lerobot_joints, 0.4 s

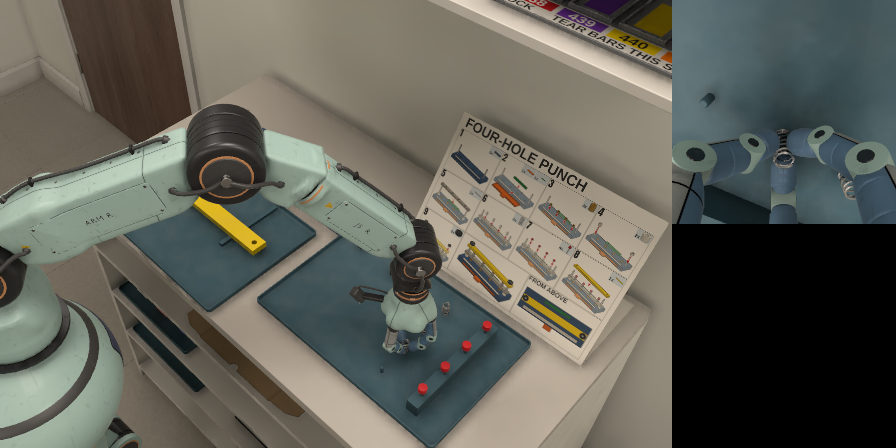R joints 38 60 73 3 44 -41, 481 -381 29, 0 -1 -100, 100 2 0, 8, tips 0 -12 146, 10 5 146, -11 6 146. Torso joints 319. Base. Camera -131 -816 1125, 49 48 -73, 70 -71 0
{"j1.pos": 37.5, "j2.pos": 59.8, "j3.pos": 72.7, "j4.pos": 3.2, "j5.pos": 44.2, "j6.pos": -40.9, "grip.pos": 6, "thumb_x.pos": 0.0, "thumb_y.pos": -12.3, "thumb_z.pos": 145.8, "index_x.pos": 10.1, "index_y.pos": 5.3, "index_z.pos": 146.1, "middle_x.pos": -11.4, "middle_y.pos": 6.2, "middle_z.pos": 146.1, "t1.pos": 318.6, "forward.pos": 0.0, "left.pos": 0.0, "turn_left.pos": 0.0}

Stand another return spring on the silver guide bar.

{"j1.pos": 37.5, "j2.pos": 57.8, "j3.pos": 73.7, "j4.pos": 3.1, "j5.pos": 45.1, "j6.pos": -40.8, "grip.pos": 0, "thumb_x.pos": 0.0, "thumb_y.pos": -4.1, "thumb_z.pos": 142.1, "index_x.pos": -1.0, "index_y.pos": -0.4, "index_z.pos": 140.1, "middle_x.pos": -1.2, "middle_y.pos": 0.6, "middle_z.pos": 140.3, "t1.pos": 318.7, "forward.pos": 0.0, "left.pos": 0.0, "turn_left.pos": 0.0}
